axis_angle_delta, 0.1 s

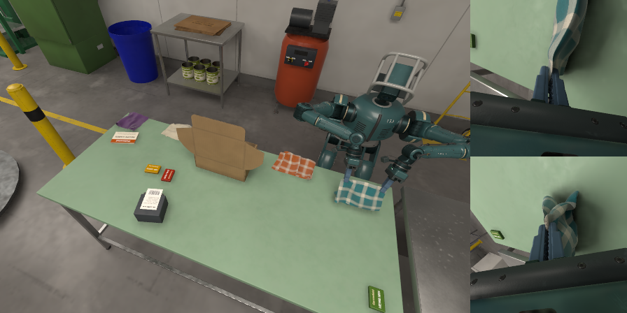R 521 -108 953, 49 9 -87, -87 0 -49, 4. L 521 58 954, 48 -22 -85, -87 1 -49, 4. Base. Camera 1364 -392 1857, -64 -22 -74, -36 93 2

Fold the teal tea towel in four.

right position: -3.2 0.0 -0.5; rotation: 0.56 -0.07 -0.82 0.1; gripper: 0.0
left position: -3.1 0.1 -0.5; rotation: -0.02 -0.99 -0.17 0.4; gripper: 0.0
